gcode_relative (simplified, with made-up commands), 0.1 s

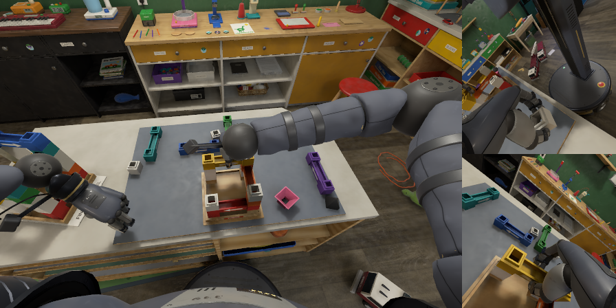R 465 39 131, -1 2 -100, 98 17 -1, 25, tips 15 24 124, 24 64 126, 7 65 125, -10 43 56, -22 41 51. L 267 328 73, 0 0 -100, 26 97 0, 30, tips 15 -23 124, 24 -68 125, 6 -68 125, -9 -41 59, -21 -40 54. Base. Head 4 53. Camera 124 6 608, 60 4 -80, 7 -100 0

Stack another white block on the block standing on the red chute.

T1 G91 G1 X0.0 Y0.1 Z0.6 A0.0 B0.0 C0.0 S30.8
T1 M100 (thumb) -0.1 -1.8 0.1
T1 M100 (index) 0.1 1.8 0.1
T1 M100 (middle) 0.1 1.8 0.0
T2 G91 G1 X4.3 Y-17.9 Z13.9 A0.0 B-0.1 C1.4 S15.8
